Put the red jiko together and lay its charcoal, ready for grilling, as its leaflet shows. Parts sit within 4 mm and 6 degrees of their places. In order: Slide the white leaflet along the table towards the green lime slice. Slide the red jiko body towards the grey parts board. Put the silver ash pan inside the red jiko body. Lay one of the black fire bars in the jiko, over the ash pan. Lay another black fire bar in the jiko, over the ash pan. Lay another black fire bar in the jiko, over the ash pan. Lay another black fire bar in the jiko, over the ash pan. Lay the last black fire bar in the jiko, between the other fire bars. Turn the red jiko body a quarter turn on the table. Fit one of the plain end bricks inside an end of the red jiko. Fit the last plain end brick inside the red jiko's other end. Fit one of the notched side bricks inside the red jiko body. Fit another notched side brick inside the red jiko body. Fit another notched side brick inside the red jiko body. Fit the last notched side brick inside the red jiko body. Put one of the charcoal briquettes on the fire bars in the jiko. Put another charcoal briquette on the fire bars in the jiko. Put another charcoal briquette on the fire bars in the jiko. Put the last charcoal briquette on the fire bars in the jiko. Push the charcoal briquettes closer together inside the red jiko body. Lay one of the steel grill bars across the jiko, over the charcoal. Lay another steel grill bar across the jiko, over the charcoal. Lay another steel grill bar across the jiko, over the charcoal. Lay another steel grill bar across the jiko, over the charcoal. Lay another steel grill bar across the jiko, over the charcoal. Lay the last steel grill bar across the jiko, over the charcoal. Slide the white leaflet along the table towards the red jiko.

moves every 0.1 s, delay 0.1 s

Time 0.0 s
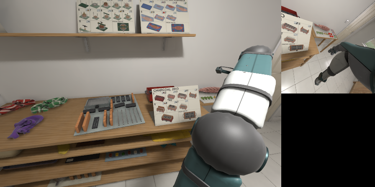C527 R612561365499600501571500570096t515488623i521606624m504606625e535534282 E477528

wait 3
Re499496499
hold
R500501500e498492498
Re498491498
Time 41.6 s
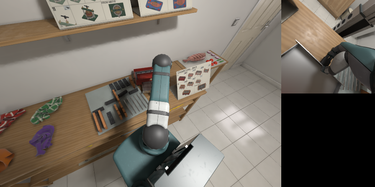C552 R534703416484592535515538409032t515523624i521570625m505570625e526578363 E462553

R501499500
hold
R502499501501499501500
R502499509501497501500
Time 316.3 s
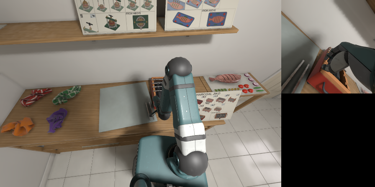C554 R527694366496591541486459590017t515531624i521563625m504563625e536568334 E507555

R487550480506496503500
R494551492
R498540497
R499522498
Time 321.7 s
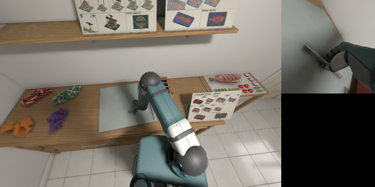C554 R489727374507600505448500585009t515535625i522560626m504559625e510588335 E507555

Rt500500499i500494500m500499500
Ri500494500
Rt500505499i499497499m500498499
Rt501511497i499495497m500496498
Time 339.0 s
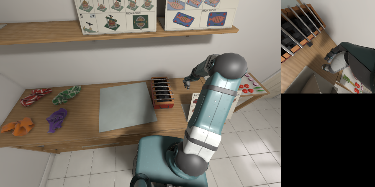C554 R602671392519594471499530595017t515531624i521563625m504563625e570554319 E507555

R555472481489498502500
R553473480489498502500
R550476481490498503500
R536494486493498502500
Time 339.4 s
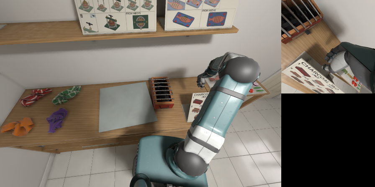C554 R624659385517588457496544589017t515531624i521563625m504563625e579556316 E507555

R520511492496499501500
R507514497
R502506499
R500501499500500500500
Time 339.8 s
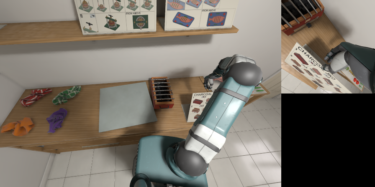C554 R634659381516586451494550586017t515531624i521563625m504563625e585561317 E507555

hold
hold
R501510496
R501519490
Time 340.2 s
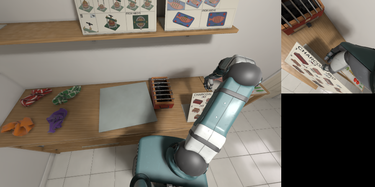C554 R634660380516586451494550586017t515531624i521563625m504563625e585561317 E507555

R501524487
R501522488
R500515493
R500506497
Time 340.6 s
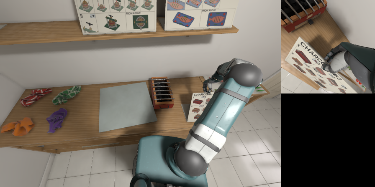C554 R634668376516586451494551586017t515531624i521563625m504563625e587562317 E507555

hold
hold
Rt500505500i500495500m500495500
hold
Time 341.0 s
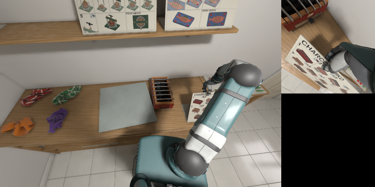C554 R634670375516586451494551586016t515531624i521563625m504562625e587562317 E507555

Rt500505500i500495500m500495500
Rt500504500i500495500m500495500
Rt500504500i500495500m500495500
R500500500500500500500t500504500i500494500m500495500
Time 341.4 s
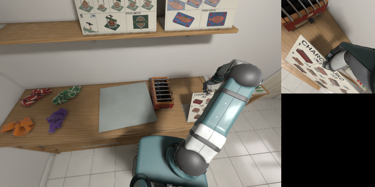C554 R634670375516586451494551586004t515537624i521556626m505556626e587562317 E507555

Ri500495500m500496500
Rt500505498i500496498m500498498
Rt501511495i499494496m500497497
Rt502516493i499492495m500496497
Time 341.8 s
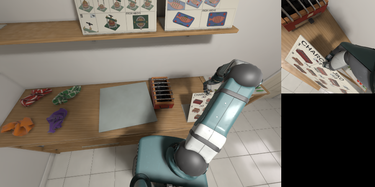C554 R634670375516586451494551586000t515538625i521553626m504553625e587562317 E507555

Rt501515494
Rm500495498
R498499499t501513496i499491497
R490499495500498500500
R480500490500496500500
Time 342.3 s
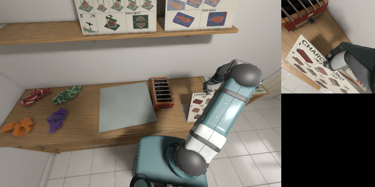C554 R634670375516586451494551586000t515540624i521553625m504554625e587562316 E507555

R474500487500495500500
R473500487500495500500
R473500487500495500500
R473500488500495500500
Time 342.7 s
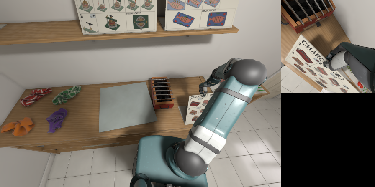C554 R624670370520585452488551585000t515540624i520553625m504553625e582556314 E507555

R473500488499495500500
R473500489499496500500
R472500491500497500500
R472500492500498501500
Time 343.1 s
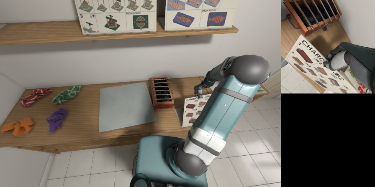C554 R613670365524585454482551584000t515540624i520553625m504553625e577550311 E507555

R471500494
R471500495500499501500
R471500496
R471500496
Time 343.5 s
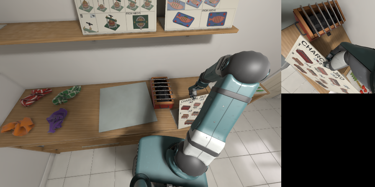C554 R602670363524586454480550584000t515540624i520553625m504553625e571546310 E507555

R471500496500500501500
R471500496500499501500
R471500496
R473500497500499501500
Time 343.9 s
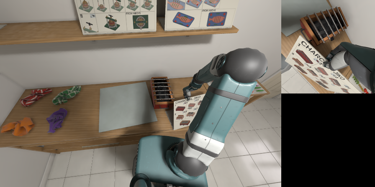C554 R590670361524586455479550584000t515540624i520553625m504553625e566543309 E507555

R483500498
R493500499
hold
hold
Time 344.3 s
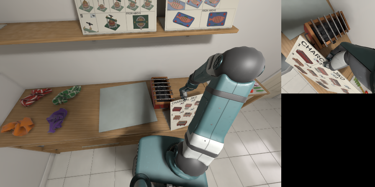C554 R584670361523586455478550584000t515540624i520553625m504553625e563542308 E507555

Rt501507498i500496499m500497499
Rt499500500i500499500m500499500
Rt500498500i500502500m500502500
Rt500496500i500505500m500504500
Rt500490500i500512500m500508500
Rt501488500i500512500m500511500
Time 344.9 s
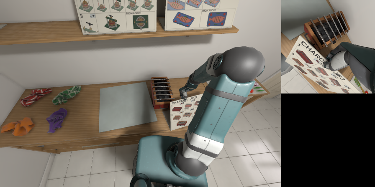C554 R584670361523586455478550584003t514537624i520555625m504555625e562542308 E507555

Rt501493500i500508500
hold
hold
hold
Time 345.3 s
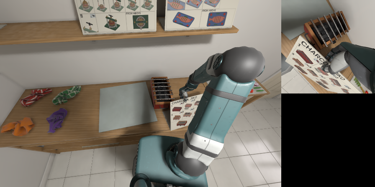C554 R584670361523586455478550584024t515527624i521566626m504566625e562542308 E507555

R498487507500499500500t500495500i501505500m500505500
R497473513501500500500t500483500i501517500m500515500
R500458512503504500500t500472500i500527500m500528500
R506451504505509499500t500468499i500533498m500528501
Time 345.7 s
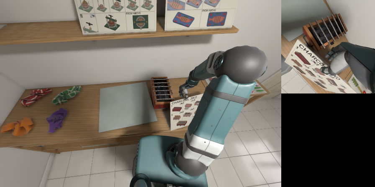C554 R583663364523587456478549584045t515517625i521578626m504577626e561540306 E507555

R517449489509516499500t500477499m500523500
R524453476511520499500t500487498m500514499
R525460473511520499500
R520470478508516499500
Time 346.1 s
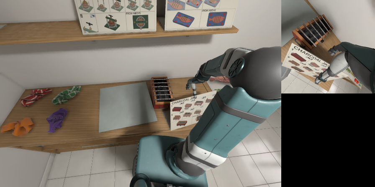C554 R590643359515592463500537593096t515489623i521606624m504605626e558531290 E507555

R512484488504509500500
R506494496501503500500
hold
hold
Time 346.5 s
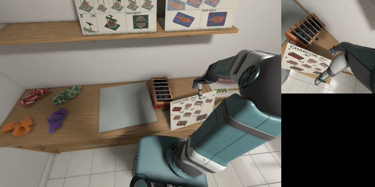C554 R594637355512594467510532594096t515488623i521606624m504606625e555528280 E507555

R501500499500500500500
hold
hold
hold
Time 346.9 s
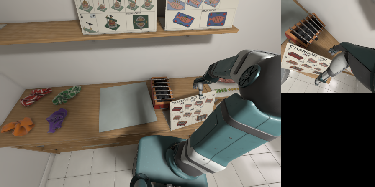C554 R594637355512594467511532594096t515488623i521606624m504606625e555528280 E507555

hold
hold
hold
hold
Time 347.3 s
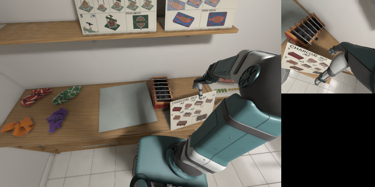C554 R594637355512594467511532594096t515488623i521606624m504606625e555528280 E507555

hold
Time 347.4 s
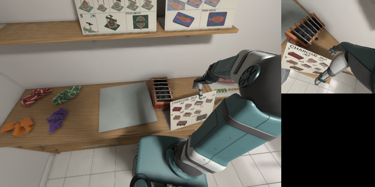C554 R594637355512594467511532594096t515488623i521606624m504606625e555528280 E507555

hold
hold
hold
hold
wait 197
done
